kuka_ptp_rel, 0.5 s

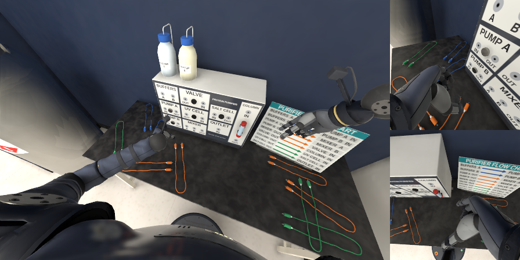R joints 107 75 -102 120 95 -66 88, 457 -236 401, -19 64 -74, 77 -37 -52, 72, tips 15 -12 123, 15 105 124, 6 44 75, -10 40 66, -21 39 60. L joints 17 42 -44 113 -1 -80 135, 530 246 163, 53 -33 -78, -36 -92 15, 21, tips 17 -21 107, 17 -71 108, 6 -43 74, -10 -40 66, -21 -39 60. Torso joints 877. Base. Head 11 52. Camera 124 15 762, 61 12 -78, 19 -98 0

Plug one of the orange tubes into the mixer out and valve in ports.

R: PTP_REL {A1 0.14, A2 -0.06, A3 0.07, A4 0.26, A5 -0.07, A6 -0.14, A7 0.35}
L: PTP_REL {A1 4.08, A2 -26.90, A3 1.35, A4 -30.65, A5 -17.56, A6 -19.19, A7 15.49}
L: GRIP(20.9)
